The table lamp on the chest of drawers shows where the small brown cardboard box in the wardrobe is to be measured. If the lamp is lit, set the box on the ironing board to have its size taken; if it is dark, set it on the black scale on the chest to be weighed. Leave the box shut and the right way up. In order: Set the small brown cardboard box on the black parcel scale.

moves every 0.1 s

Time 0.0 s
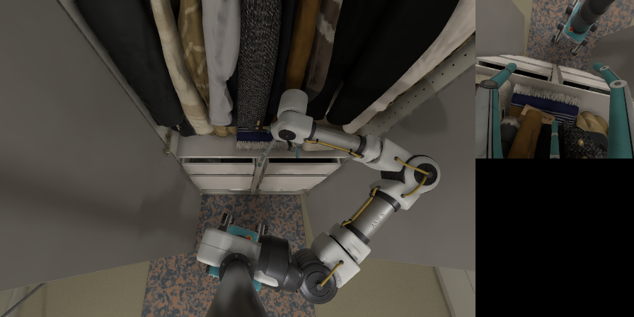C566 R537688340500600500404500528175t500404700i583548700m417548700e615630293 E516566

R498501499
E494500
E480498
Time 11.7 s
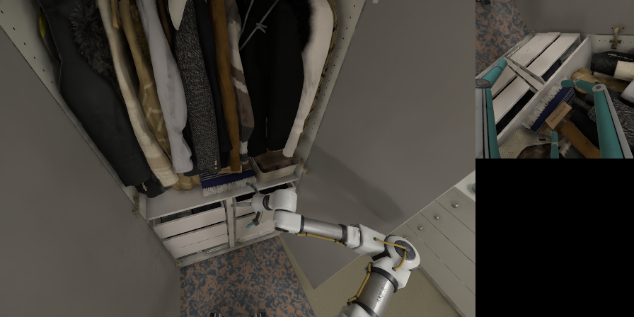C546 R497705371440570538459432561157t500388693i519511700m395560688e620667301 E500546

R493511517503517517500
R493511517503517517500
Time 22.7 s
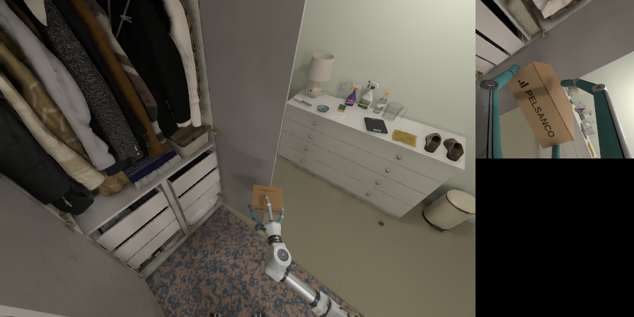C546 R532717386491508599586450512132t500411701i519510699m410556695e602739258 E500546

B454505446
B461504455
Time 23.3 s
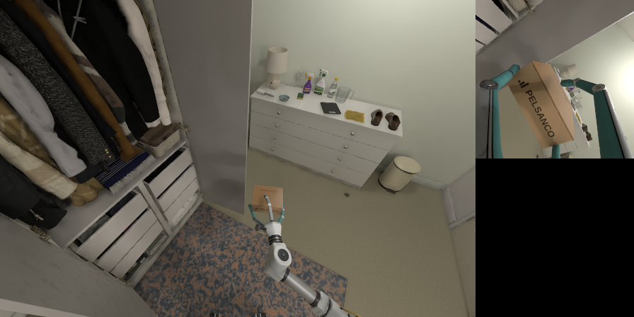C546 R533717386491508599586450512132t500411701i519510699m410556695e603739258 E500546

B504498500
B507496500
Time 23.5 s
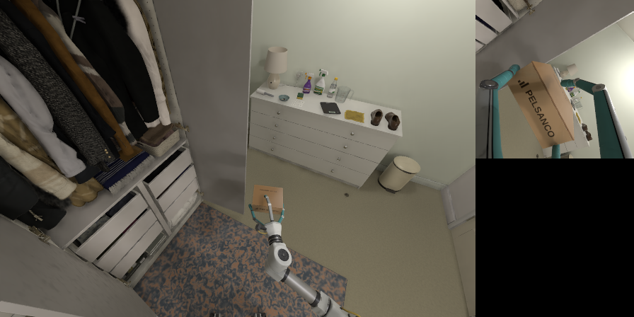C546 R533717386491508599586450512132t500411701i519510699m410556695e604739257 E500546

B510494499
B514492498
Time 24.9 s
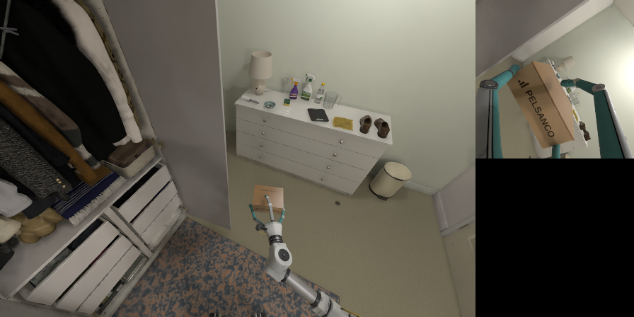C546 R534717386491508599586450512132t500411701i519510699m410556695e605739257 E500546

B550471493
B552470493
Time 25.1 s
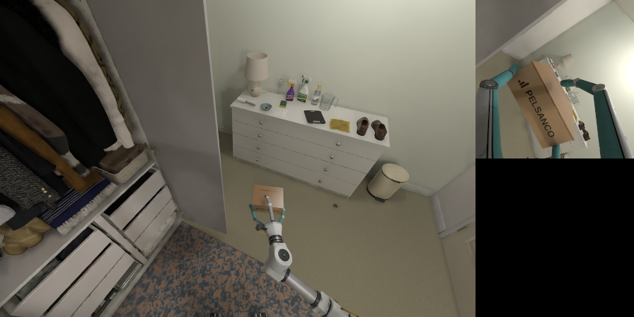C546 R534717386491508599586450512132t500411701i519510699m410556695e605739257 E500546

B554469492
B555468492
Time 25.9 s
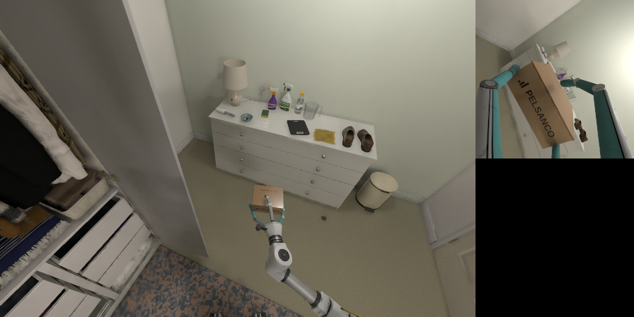C546 R534717386491508599586450512132t500411701i519510699m410556695e605739257 E500546

B564463491
B565463490
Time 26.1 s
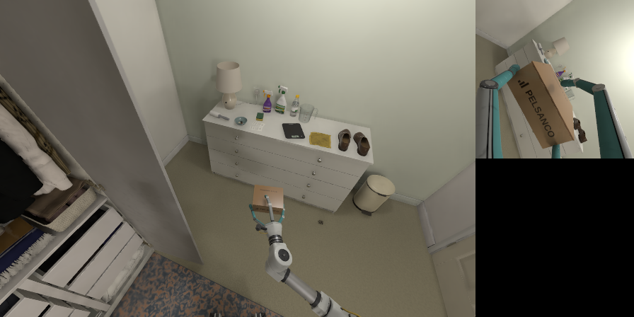C546 R534717386491508599586450512132t500411701i519510699m410556695e604739257 E500546

B565463490
B565462491
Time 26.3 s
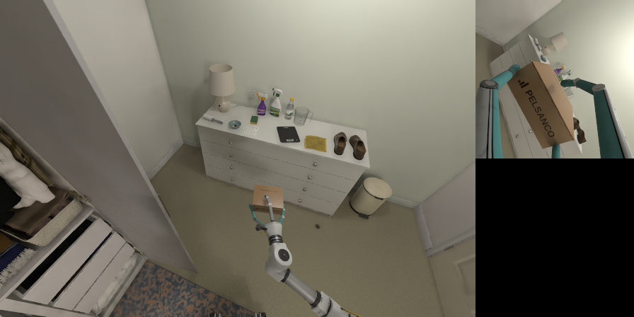C546 R534717386491508599586450512132t500411701i519510699m410556695e604739257 E500546

B565462491
B565462489
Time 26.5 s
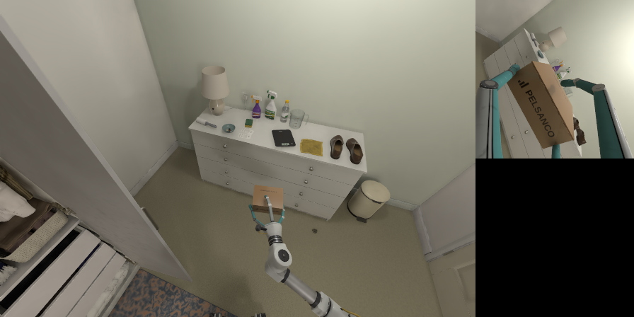C546 R532718384491508599586450512132t500411701i519510699m410556695e601738253 E500546

B564462490
B564463491
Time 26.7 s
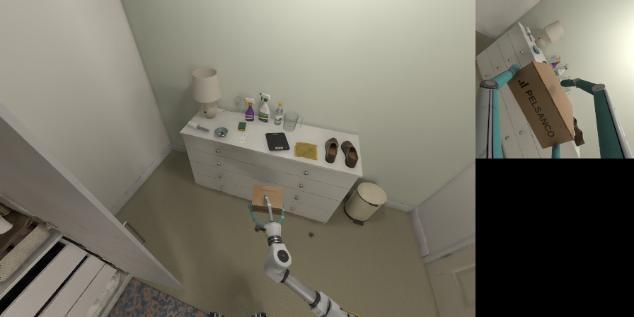C546 R531717383491508599586450512132t500411701i519510699m410556695e600739255 E500546

B564464491
B563465492
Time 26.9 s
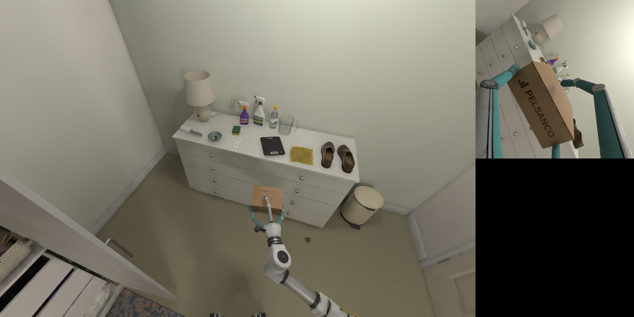C546 R532717381491508599586450512132t500411701i519510699m410556695e604738251 E500546

B562464491
R503499494 B561464491
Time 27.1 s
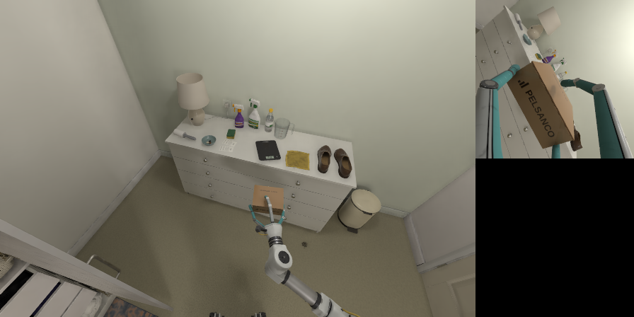C546 R534716381491508599586450512132t500411701i519510699m410556695e605738251 E500546

B559465491
B558466491
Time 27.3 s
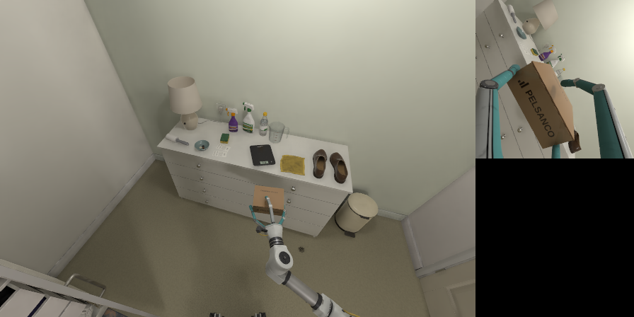C546 R534717381491508599586450512132t500411701i519510699m410556695e605738250 E500546

B557467492
B555469492
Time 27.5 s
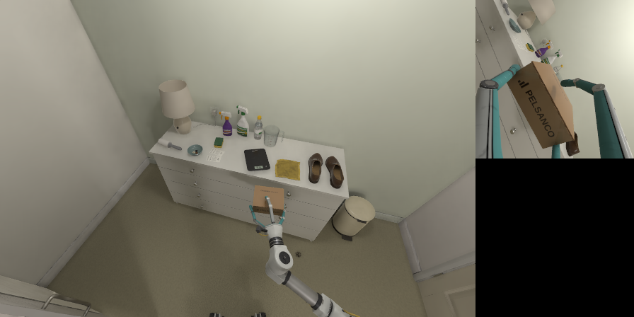C546 R534717381491508599586450512132t500411701i519510699m410556695e604738251 E500546

B553470492
B551471492
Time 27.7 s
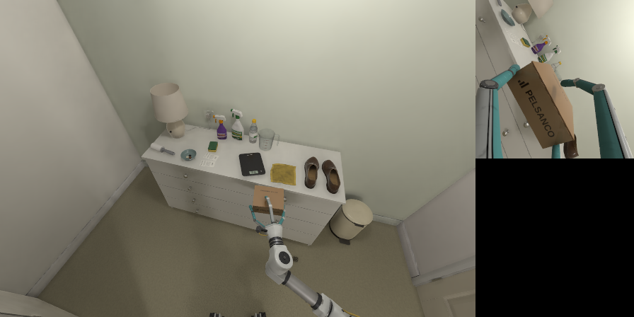C546 R533717381491508599586450512132t500411701i519510699m410556695e604738251 E500546

B549471494
B547473494
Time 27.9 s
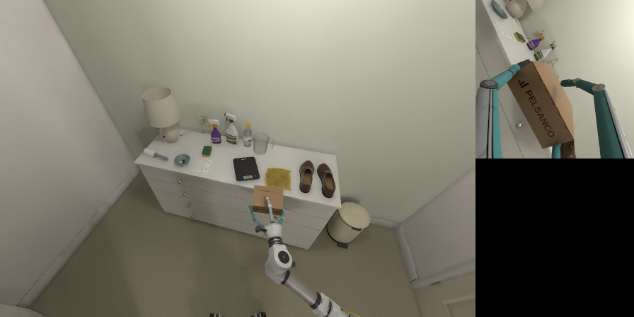C546 R531716383491507599586450512132t500411701i519510699m410556695e600738255 E500546

B544475494
B542476494
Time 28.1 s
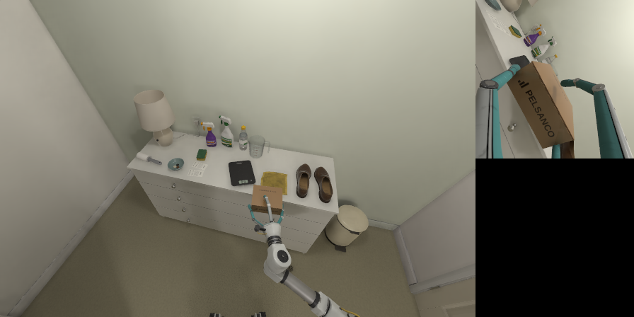C546 R530717383491508599586450512132t500411701i519510699m410556695e600738254 E500546

B539478493
B537479493
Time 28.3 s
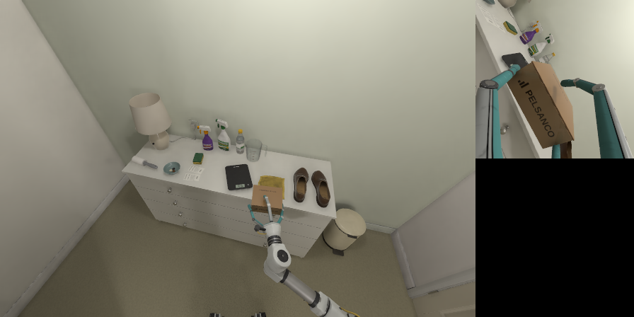C546 R532716385491507599586450512132t500411701i519510699m410556695e603738258 E500546

B534480495
B531481496
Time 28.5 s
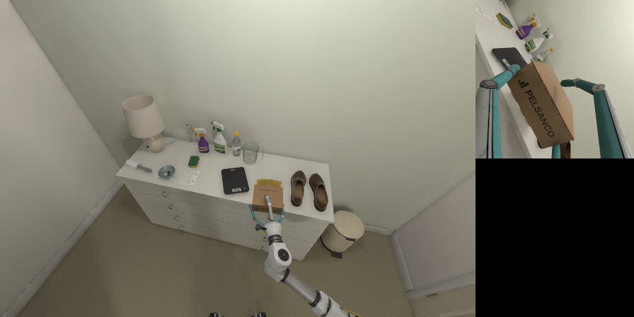C546 R533717385491508599586450512132t500411701i519510699m410556695e604738256 E500546

B528483496
B525486496
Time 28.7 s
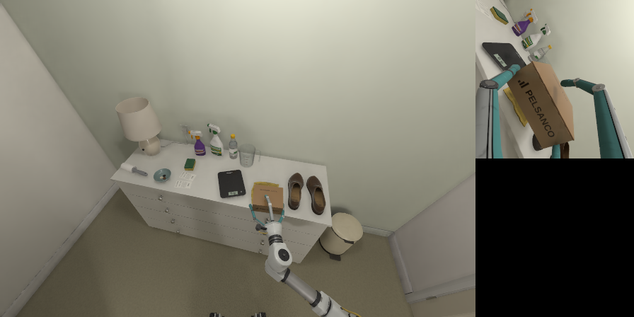C546 R533717385491508599586450512132t500411701i519510699m410556695e603738257 E500546

B522488497
B519490498
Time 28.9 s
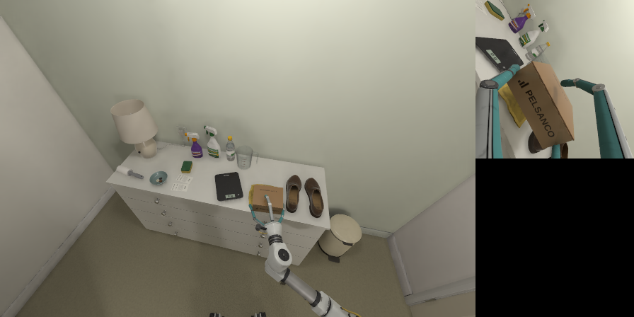C546 R533717385491508599586450512132t500411701i519510699m410556695e603738257 E500546

B516491498
B512493498
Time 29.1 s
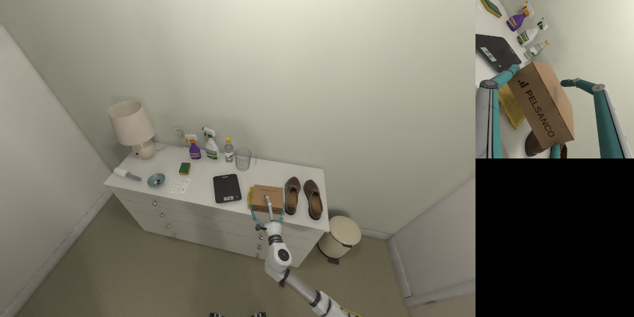C546 R533717385491508599586450512132t500411701i519510699m410556695e603738257 E500546

B509495498
B506497499
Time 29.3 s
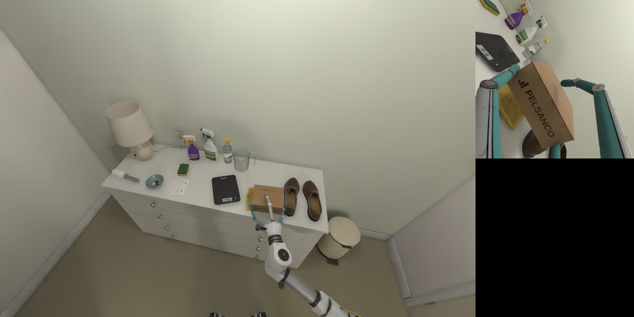C546 R533717385491508599586450512132t500411701i519510699m410556695e603738257 E500546

hold
hold
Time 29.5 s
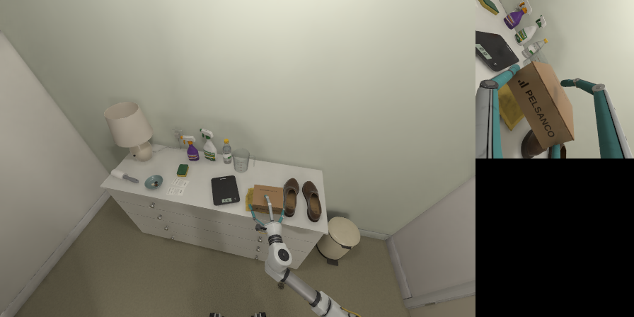C546 R533717385491508599586450512132t500411701i519510699m410556695e603738257 E500546

hold
R483503513499498500500
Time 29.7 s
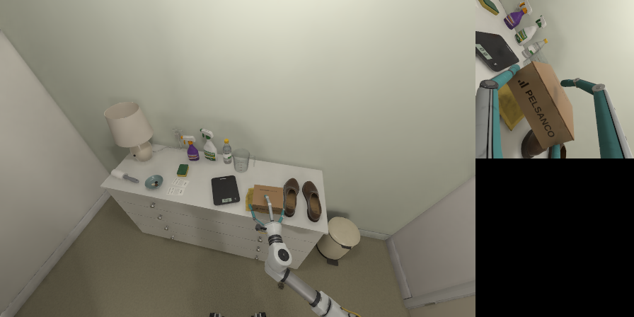C546 R533717386491508599586450512132t500411701i519510699m410556695e603738257 E500546

R468508527499496500500
R456511537498494500500e471508537
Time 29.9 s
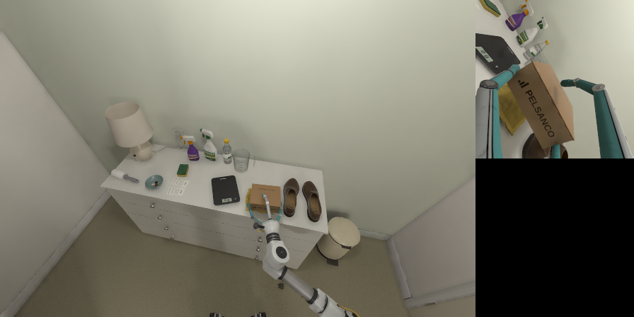C546 R529718389489508599586450514132t500411701i519510699m410556695e599739261 E500546

R452512540498493499500e471505540
R451511540498493499500e471502540
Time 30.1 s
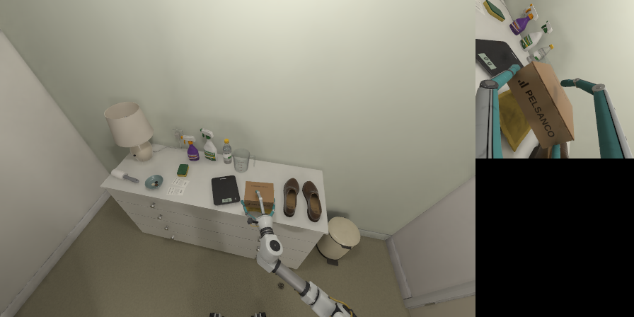C546 R521720396485509598585450517132t500411701i519510699m410556695e594741268 E500546

R451512540498493499500e469501539
R451511540498493499500e468499538
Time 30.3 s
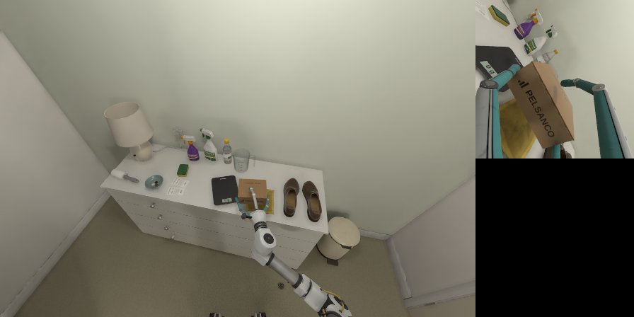C546 R512723403482510598584450521132t500411701i519510699m410556695e588741274 E500546

R452512540498493500500e467497537
R452512540498493500500e466495536
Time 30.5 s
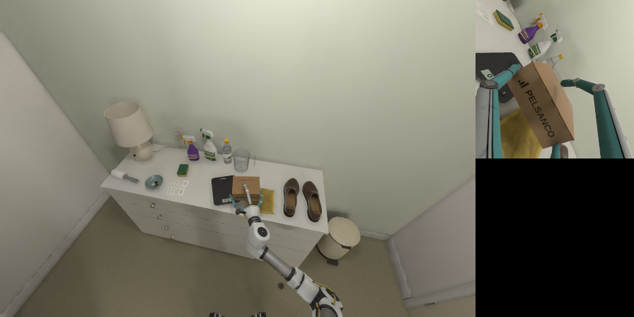C546 R504725410478512597583450525132t500411701i519510699m410556695e583741281 E500546

R452512540497493500500e465493535
R452511540497493499500e464491535
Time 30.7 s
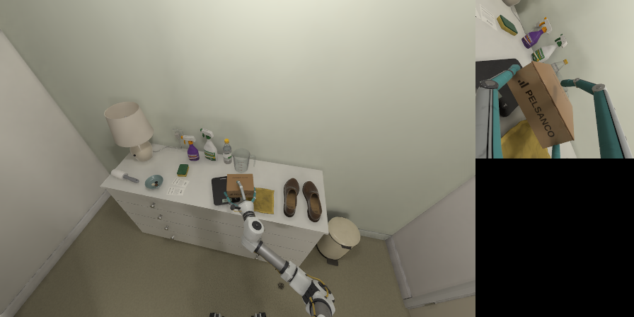C546 R496728417474513596582451529132t500411701i519510699m410556695e576740286 E500546

R452511539498493499500e463489534
R452513539498494499500e461488532
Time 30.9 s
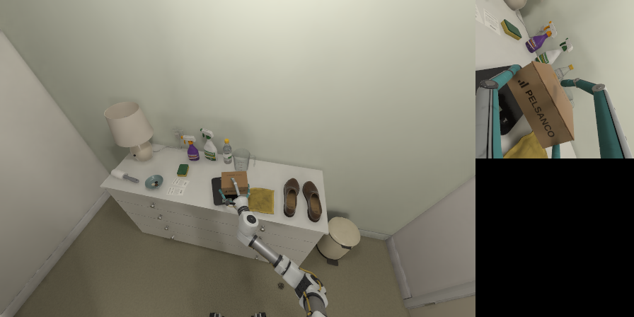C546 R488730424470514594581451533132t500411701i519510699m410556695e570739292 E500546

R455516537498494500500e459488528
R464522529498495500500e464493518
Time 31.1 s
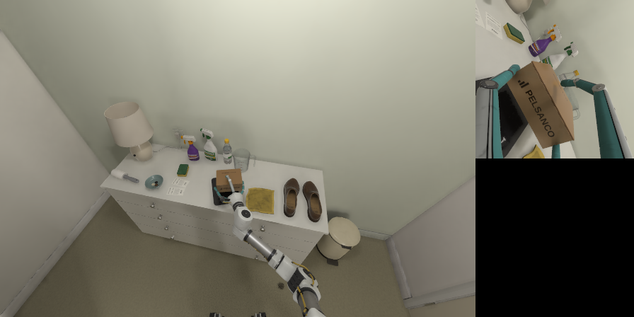C546 R480733430467515593579451536132t500411701i519510699m410556695e563737297 E500546

R476529519499496500500e470499506
R488535509e476506496
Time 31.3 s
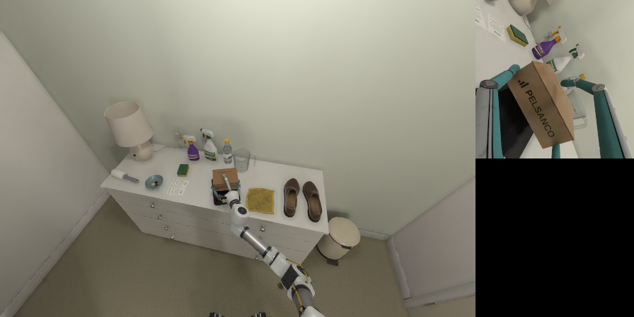C546 R475738435465516592578451538132t500411701i519510699m410556695e557736299 E500546

R494535502
R498529499
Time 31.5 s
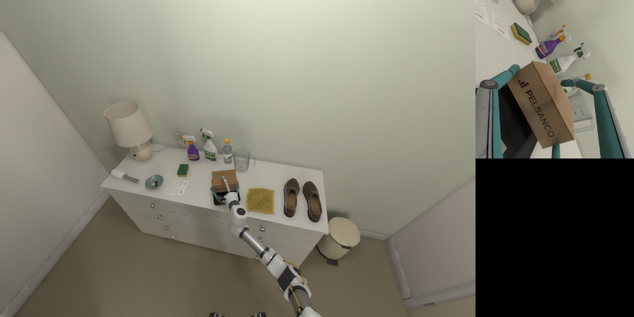C546 R474744436464516592578451539132t500411701i519510699m410556695e554738297 E500546

R499521498
R499514499
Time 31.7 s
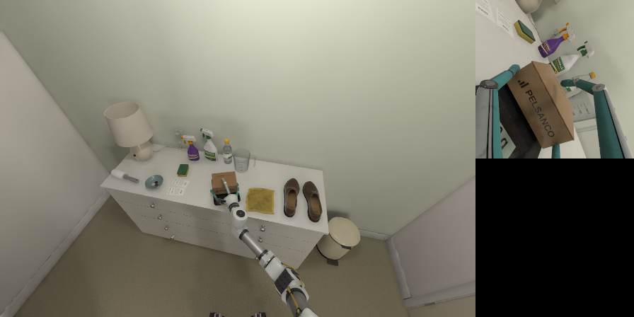C546 R474748436464516592578451539132t500411701i519510699m410556695e551740295 E500546

R499511499
R499506499
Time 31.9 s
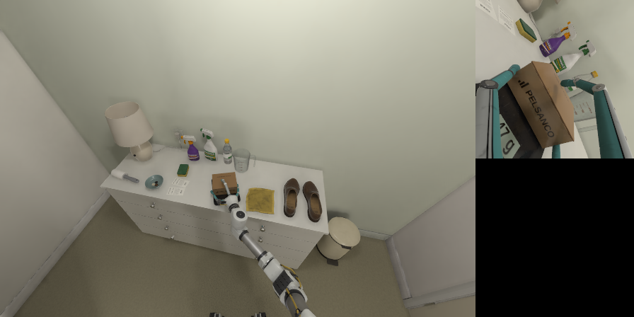C546 R474750436464516592578451539132t500411701i519510699m411557695e549741294 E500546

hold
hold
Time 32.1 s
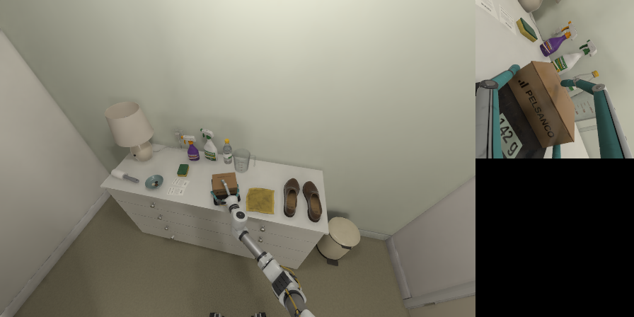C546 R474751436464516592578451539131t500411701i519510699m412557695e548741294 E500546

hold
Rt500492498i500501500m492504496
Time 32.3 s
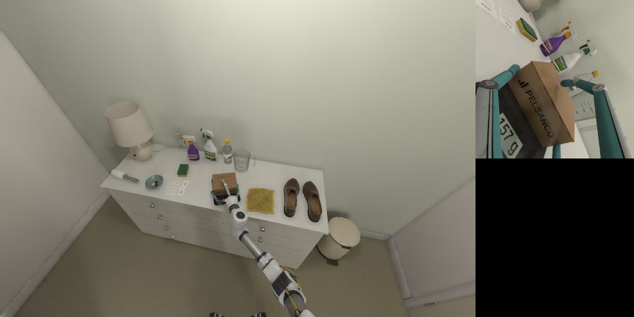C546 R474751436464516592578451539131t500411701i519510699m412557695e548741293 E500546

Rt500485495m486508492
Rt500483494m486508492
